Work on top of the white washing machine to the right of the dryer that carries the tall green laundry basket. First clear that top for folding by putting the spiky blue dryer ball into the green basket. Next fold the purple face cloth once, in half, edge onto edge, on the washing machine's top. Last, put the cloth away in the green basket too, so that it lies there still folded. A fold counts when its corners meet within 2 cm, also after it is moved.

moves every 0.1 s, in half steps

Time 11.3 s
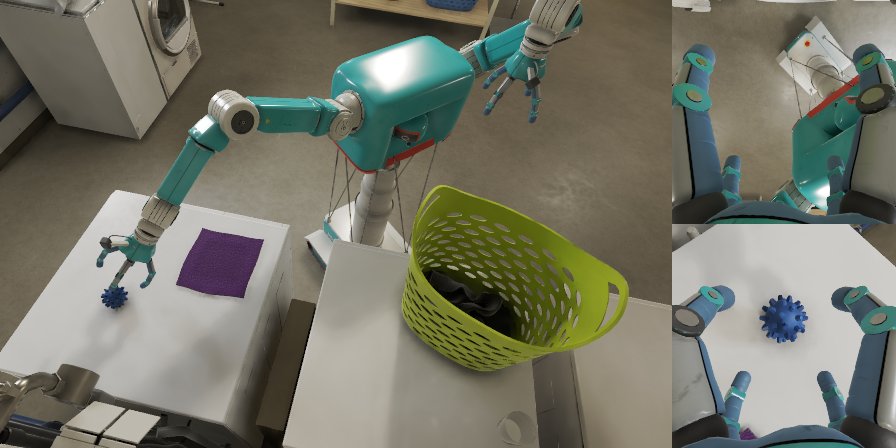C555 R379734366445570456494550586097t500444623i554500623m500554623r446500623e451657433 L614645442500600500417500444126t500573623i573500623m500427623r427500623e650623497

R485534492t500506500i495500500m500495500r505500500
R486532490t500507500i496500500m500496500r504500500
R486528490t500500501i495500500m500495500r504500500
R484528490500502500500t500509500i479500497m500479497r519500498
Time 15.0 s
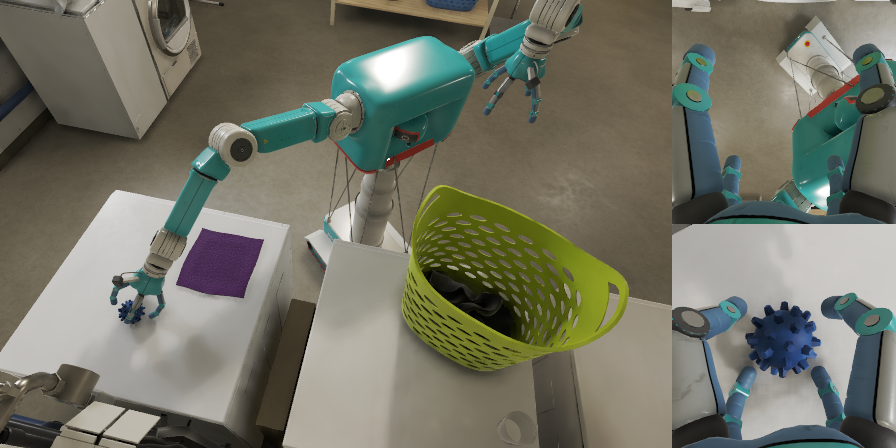C555 R385748350450571451486550586080t500453623i547500623m500546623r453500623e449675426 L614645442500600500417500444126t500573623i573500623m500427623r427500623e650623497

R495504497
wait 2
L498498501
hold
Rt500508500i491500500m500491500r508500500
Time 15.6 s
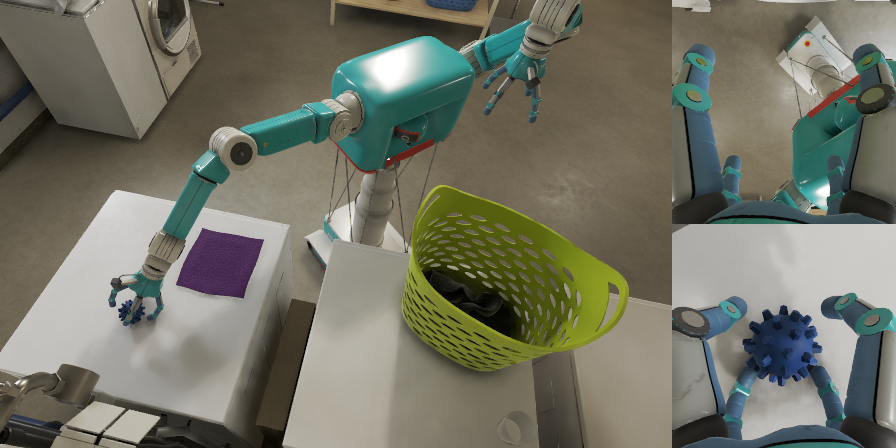C555 R384750349450571451486550586080t500453623i547500623m500546623r454500623e449676426 L614645442500600500417500444126t500573623i573500623m500427623r427500623e650623497

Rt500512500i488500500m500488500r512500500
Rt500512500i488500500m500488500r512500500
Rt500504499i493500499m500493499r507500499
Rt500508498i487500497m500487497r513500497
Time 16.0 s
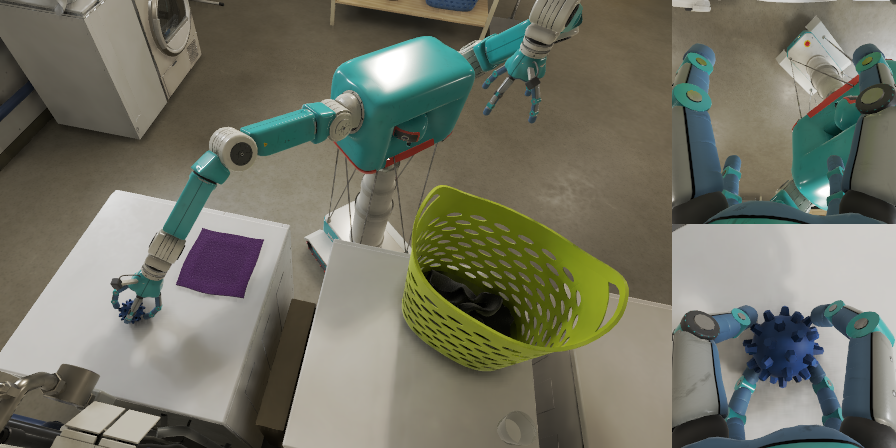C555 R384750349450571451486550586061t500463623i537500623m500537623r464500623e449676426 L614645442500600500417500444126t500573623i573500623m500427623r427500623e650623497

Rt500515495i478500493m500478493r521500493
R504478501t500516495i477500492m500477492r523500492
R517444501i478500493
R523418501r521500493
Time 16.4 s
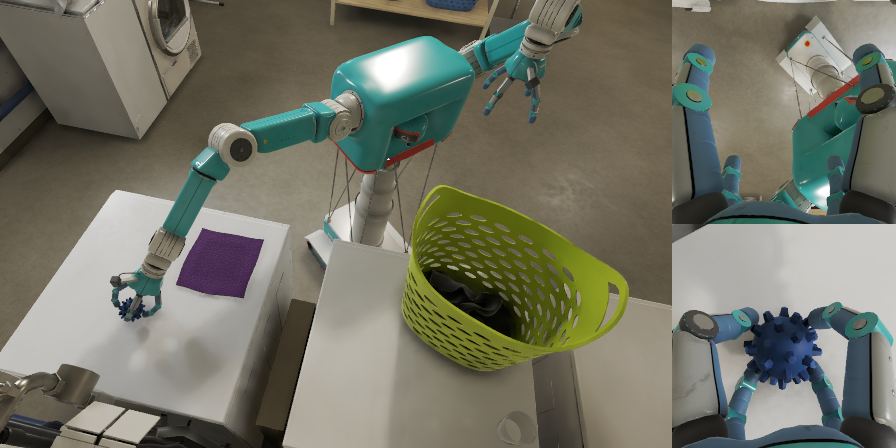C555 R386745349450571451486550586057t500464622i535500622m500535622r466500622e449671427 L614645442500600500417500444126t500573623i573500623m500427623r427500623e650623497

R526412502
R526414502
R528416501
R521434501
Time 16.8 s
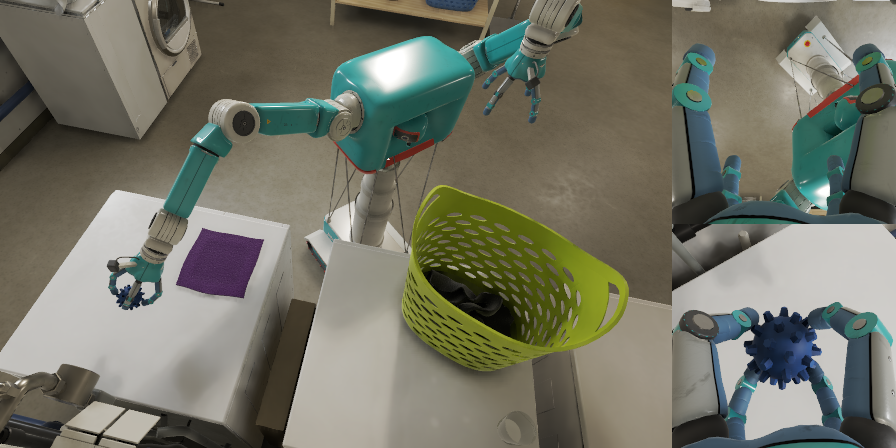C555 R392726349450571451486550586057t500465622i534500622m500534622r466500622e452657432 L614645442500600500417500444126t500573623i573500623m500427623r427500623e650623497

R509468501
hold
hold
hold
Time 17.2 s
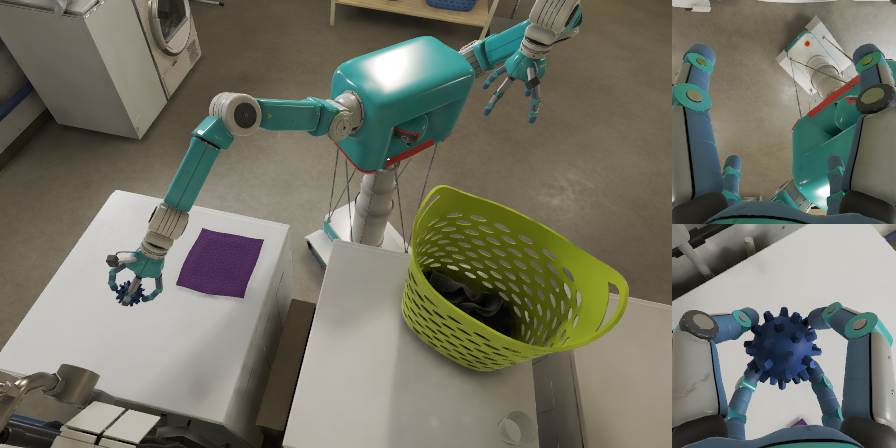C555 R393723349450571451486550586057t500465622i534500622m500534622r466500622e453655433 L614645442500600500417500444126t500573623i573500623m500427623r427500623e650623497

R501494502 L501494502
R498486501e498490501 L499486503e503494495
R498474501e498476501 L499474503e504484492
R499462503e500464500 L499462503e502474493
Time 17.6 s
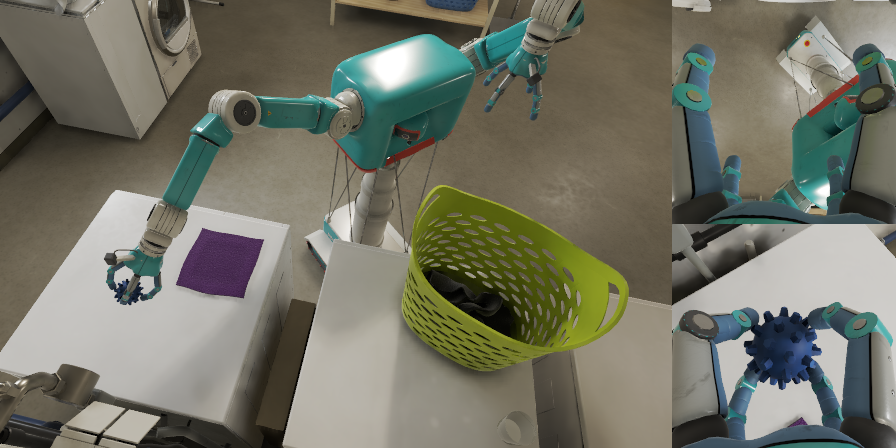C555 R393719349450571451486550586057t500465622i534500622m500534622r466500622e452652433 L614642442500600500417500444126t500573623i573500623m500427623r427500623e650621496

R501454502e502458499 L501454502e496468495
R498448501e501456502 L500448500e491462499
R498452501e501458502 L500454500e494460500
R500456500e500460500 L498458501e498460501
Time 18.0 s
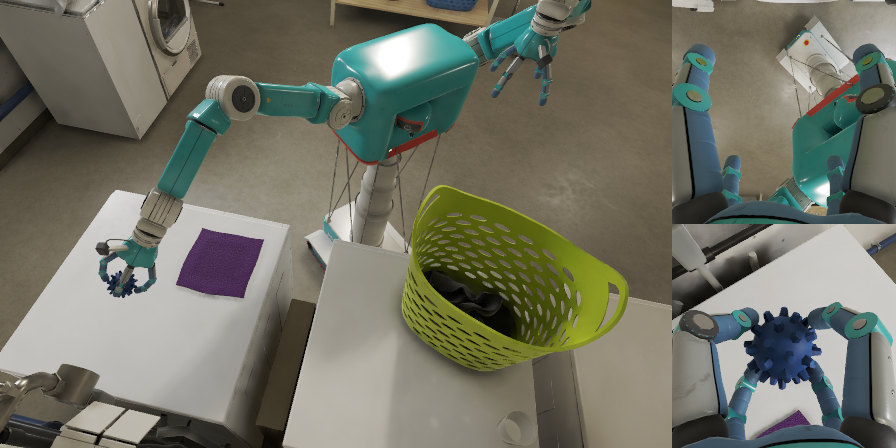C555 R393709349450571451486550586057t500465622i534500622m500534622r466500622e453643433 L614632442500600500417500444126t500573623i573500623m500427623r427500623e649613496

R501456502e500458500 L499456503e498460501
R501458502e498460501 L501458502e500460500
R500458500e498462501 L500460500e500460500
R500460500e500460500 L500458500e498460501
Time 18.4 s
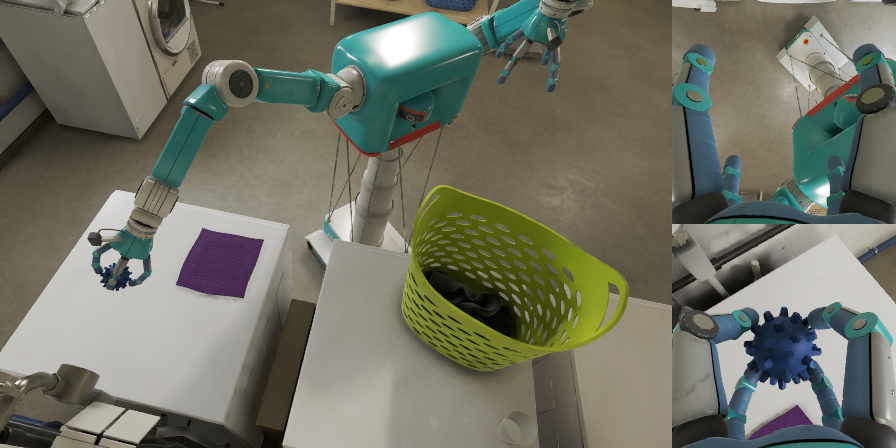C555 R393700349450571451486550586057t500465622i534500622m500534622r466500622e452633433 L614623442500600500417500444126t500573623i573500623m500427623r427500623e648604496

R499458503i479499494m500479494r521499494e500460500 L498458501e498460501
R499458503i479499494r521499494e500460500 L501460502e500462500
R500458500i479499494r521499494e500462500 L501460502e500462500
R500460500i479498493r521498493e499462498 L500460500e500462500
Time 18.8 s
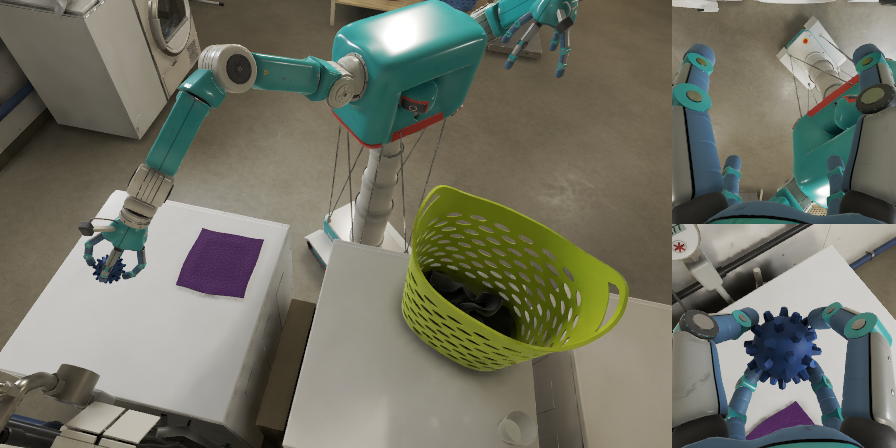C555 R393691349450571451486550586057t500464622i534500622m500534622r466500622e453625433 L614614442500600500417500444126t500573623i573500623m500427623r427500623e648596496

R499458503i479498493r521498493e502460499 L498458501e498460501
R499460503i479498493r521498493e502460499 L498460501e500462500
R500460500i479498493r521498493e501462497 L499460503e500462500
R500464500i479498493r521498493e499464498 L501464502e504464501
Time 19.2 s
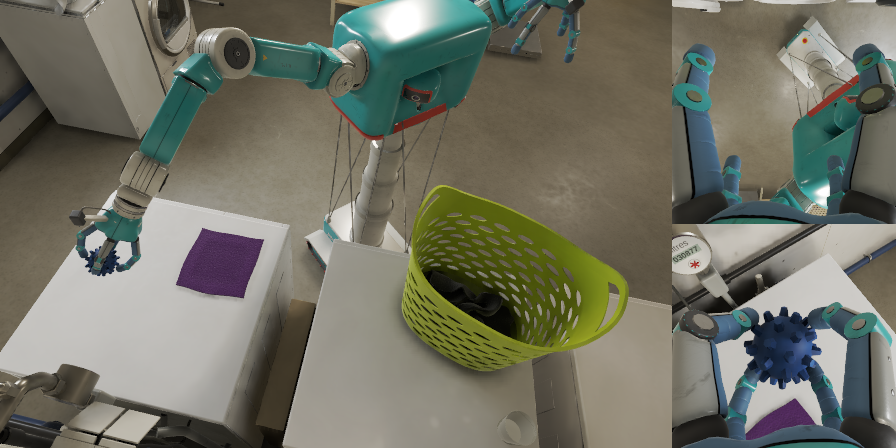C555 R393683349450571451486550586057t500464622i534500622m500534622r466500622e453616433 L614606442500600500417500444126t500573623i573500623m500427623r427500623e648587496

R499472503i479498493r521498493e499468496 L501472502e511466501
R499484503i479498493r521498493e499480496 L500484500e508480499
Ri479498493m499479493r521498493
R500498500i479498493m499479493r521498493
